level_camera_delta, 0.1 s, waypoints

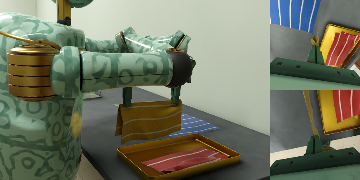R -21 239 953, 0 100 -1, 46 0 -89, 2. L 154 244 1041, -1 100 1, 47 2 -88, 2. Base. Camera 400, 1 20 98, 100 -3 0

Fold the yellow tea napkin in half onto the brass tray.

R499502500500500500501 L501501501500500499501 B513487500
